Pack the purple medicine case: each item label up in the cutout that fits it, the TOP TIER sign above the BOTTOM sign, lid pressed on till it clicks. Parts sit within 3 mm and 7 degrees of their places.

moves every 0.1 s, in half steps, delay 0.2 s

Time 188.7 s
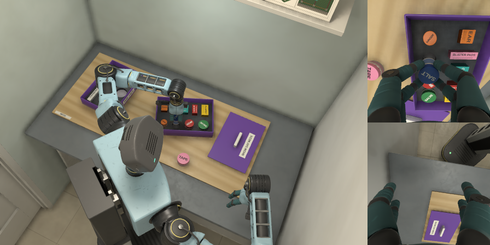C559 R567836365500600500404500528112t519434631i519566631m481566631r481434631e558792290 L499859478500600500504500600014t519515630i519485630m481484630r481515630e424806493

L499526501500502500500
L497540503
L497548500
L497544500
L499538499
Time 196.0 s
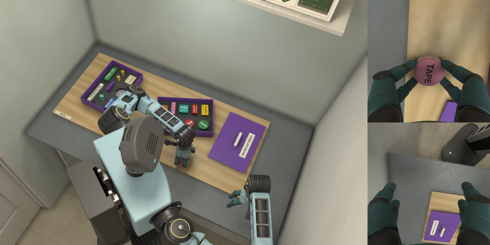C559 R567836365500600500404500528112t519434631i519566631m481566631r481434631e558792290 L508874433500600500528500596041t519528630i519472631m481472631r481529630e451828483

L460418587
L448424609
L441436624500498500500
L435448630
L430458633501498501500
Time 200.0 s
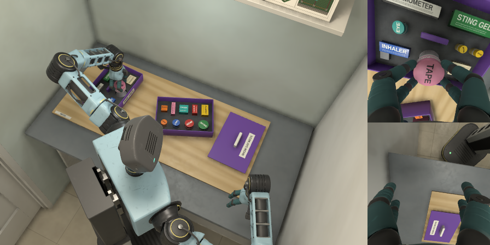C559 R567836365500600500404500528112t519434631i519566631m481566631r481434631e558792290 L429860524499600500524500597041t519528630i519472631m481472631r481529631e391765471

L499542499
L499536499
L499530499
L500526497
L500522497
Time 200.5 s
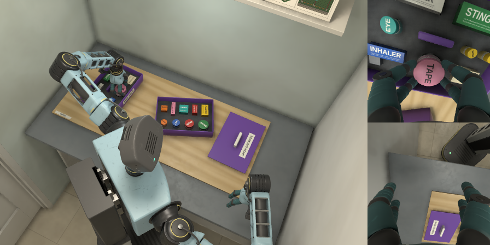C559 R567836365500600500404500528112t519434631i519566631m481566631r481434631e558792290 L429868524501600500524500597041t518529631i519472631m481472631r481529631e393767474

L499518499
L499512499
hold
L500502497
hold
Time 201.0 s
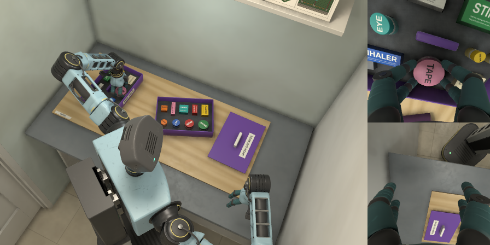C559 R567836365500600500404500528112t519434631i519566631m481566631r481434631e558792290 L429872524501600500524500597041t518529631i519472631m481472631r481529631e394769476

hold
Lt500497499i500505499m500506499r500494499
Lt500501500i500501500m500501500r500501500
Lt500502500i500498500m500498500r500502500
Lt500504500i500496500m500496500r500504500
Lt500504500i500495500m500495500
Lr500503500
hold
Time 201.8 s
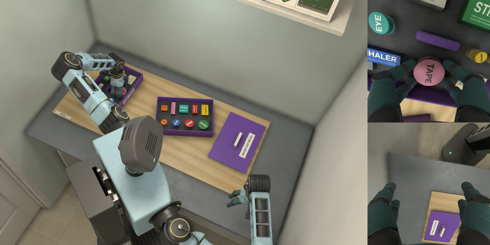C559 R567836365500600500404500528112t519434631i519566631m481566631r481434631e558792290 L429873524501600500524500597045t519531631i519470631m481470631r481532631e394769476

Lm500498500
L499492499i500499500
L499478499500502500500
L496466499500512500500
L492458500501528501500
L486458504501552501500
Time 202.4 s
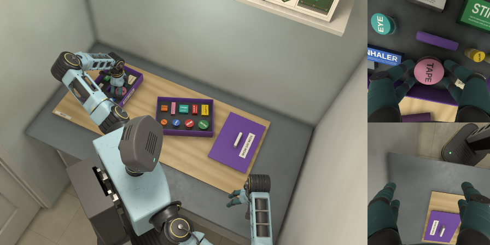C559 R567836365500600500404500528112t519434631i519566631m481566631r481434631e558792290 L429872524501600500524500597052t519534631i519466631m481466631r481534631e394769475

L481462507500574500500e483496480
L476468508500590500500t500488500i500512500m500512500r500488500e482502481
L474474509500600500500e482504481
L471478509500602500500t500488500i500512500m500512500r500488500e486502485
L471482509500604500500t500498499i500504499m500504499r500496499e488506489
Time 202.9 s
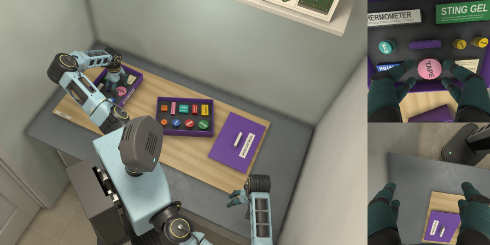C559 R567836365500600500404500528112t519434631i519566631m481566631r481434631e558792290 L426864526500600500561500579042t519529631i519470631m481470631r481530631e391767472

L472486510500604500500t500494498i500508498m500509498r500491498e490508491
L474490509501606501500t500499500i500501500m500501500r500499500e490508491
L472494510501606501500t500495499i500505499m500505499r500495499e491508492
L472498510501606501500t500500501i500499501m500499501r500501501e491512495
L475504510500602500500t500499500i500503500m500503500r500497500
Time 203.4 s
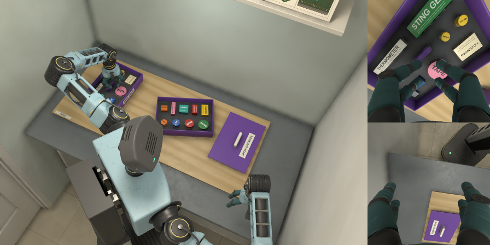C559 R567836365500600500404500528112t519434631i519566631m481566631r481434631e558792290 L421861528500600500596500528023t519520630i519481630m481481630r481519630e389768469

L475510507500594500500t500502501i500498501m500498501r500502501
L481518507500578500500i500499501m500499501r500501501
L486524504500554500500
L492522500500532500500
L494514500
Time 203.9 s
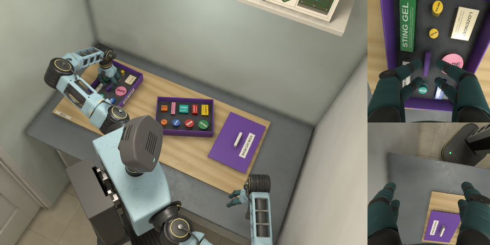C559 R567836365500600500404500528112t519434631i519566631m481566631r481434631e558792290 L416863530500600500592500460023t519520631i519480631m481480631r481520631e387770469

L496506499
hold
L500500497
hold
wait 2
L500508497
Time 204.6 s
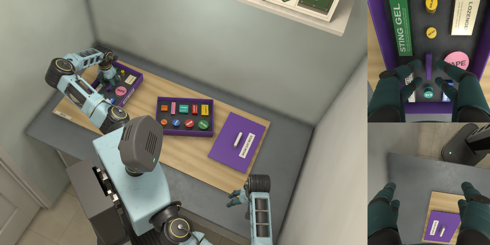C559 R567836365500600500404500528112t519434631i519566631m481566631r481434631e558792290 L415866530500600500587500451024t519520631i519480631m481480631r481520631e388772470

L499518499
L499526499
L500530500501498501500
L500526500
L500520497t500495500i500505500m500505500r500495500
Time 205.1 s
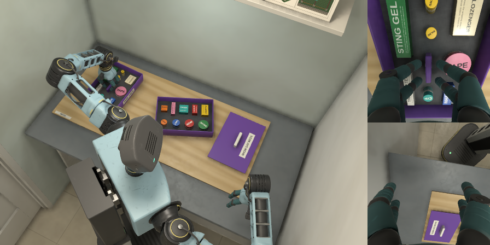C559 R567836365500600500404500528112t519434631i519566631m481566631r481434631e558792290 L415868530500600500587500451024t519520631i519480631m481480631r481520631e388772471

hold
Lt500495500i500505500m500505500r500495500
Lt500495500i500505500m500505500r500495500
Lt500495500i500505500m500505500r500495500
Lt500495500i500505500m500505500r500495500
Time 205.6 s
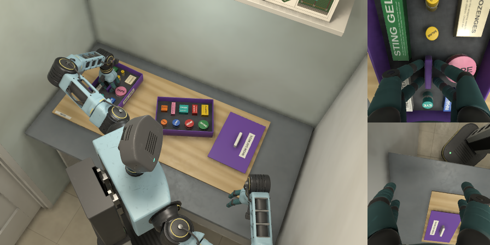C559 R567836365500600500404500528112t519434631i519566631m481566631r481434631e558792290 L416872530500600500588500452014t519515631i519485631m481485631r481515631e389773472

Lt500497500i500501500m500501500r500495500
Lt500495498i500508497m500508497r500493497
Lt500486493i500522489m500522489r500479489
Lt500478487i500534478m500534478r500468479
L499496499t500477486i500536475m500536475r500466476
L499488499t500478487i500535476m500535476r500467477
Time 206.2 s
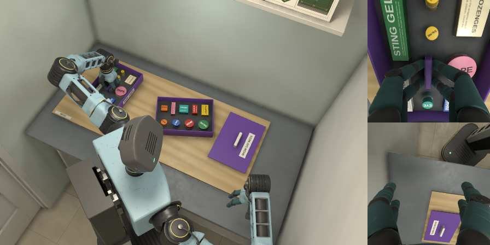C559 R567836365500600500404500528112t519434631i519566631m481566631r481434631e558792290 L416872530500600500588501452006t519510631i519488631m481488631r481510631e389773473

L501478499
L512458492501492499500
L529442483501482499500
L555428471500466497500e489482479
L576424460499454499500e493480483
L595430453500442497500
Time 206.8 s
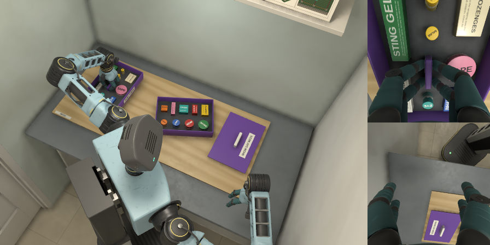C559 R567835365500600500404500528112t519434631i519566631m481566631r481434631e558792290 L417868530500600501589500455005t519510630i519488631m481488631r481510631e389772471

L602438449500436497500
L609448444500432497500
L611454444500430497500
L614460441500428497500
L617462441500428497500
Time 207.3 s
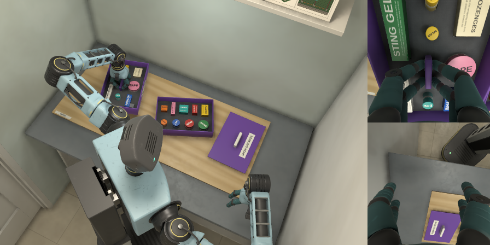C559 R567836365500600500404500528112t519434631i519566631m481566631r481434631e558792290 L434856522500600501599500490005t519510630i519488631m481488631r481510631e388768469

L617466441500426497500e528520538
L617470441500426497500e532530545
L617474441501426496500e538540550
L617476441501426496500
L617478441501426496500
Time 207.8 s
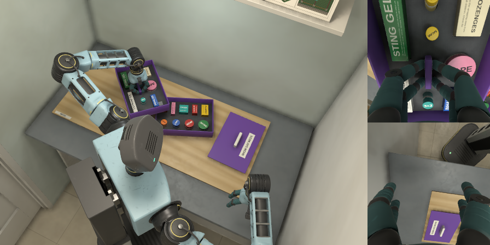C559 R567836365500600500404500528112t519434631i519566631m481566631r481434631e558792290 L454850512500600501595499533005t519510630i519489631m481489631r481510631e393769475

L618482439503424497500
L618486439501424499500
L618490439503424497500
L618496439503424497500
L617502441503426497500
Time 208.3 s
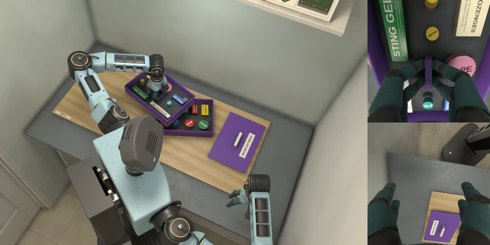C559 R567836365500600500404500528112t519434631i519566631m481566631r481434631e558792290 L480846500501600502564498577005t519510630i519489631m481489631r481510631e404781487

L611512444501428499500
L600522447501436499500
L578536457501450499500
L555542468501464499500
L530540481
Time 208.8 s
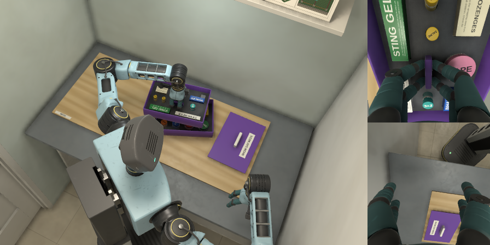C559 R567836365500600500404500528112t519434631i519566631m481566631r481434631e558792290 L502848490499600503520497598005t519510630i519489631m481489631r481510631e426800494

L512532489501490499500
L502520494
hold
hold
L499496499
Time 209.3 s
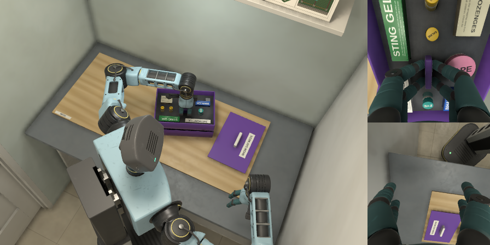C559 R567836365500600500404500528112t519434631i519566631m481566631r481434631e557792290 L509856486499600504504496600005t519510630i519489631m481489631r481510631e434806494

hold
hold
hold
hold
L496494499
hold
